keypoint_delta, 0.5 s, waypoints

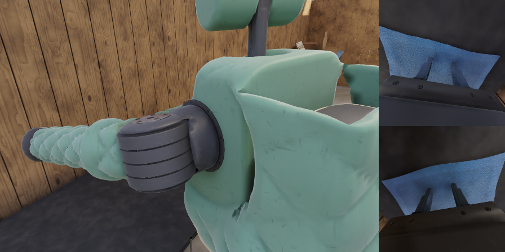R -257 746 1333, 0 100 0, 82 0 -58, 46. L -365 745 1181, 0 100 0, -82 0 58, 46. Base. Camera 774, -2 39 92, 100 5 0

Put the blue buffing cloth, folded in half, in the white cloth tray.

R500509499500500501500501501 L500510499500499501500499501 B500500500
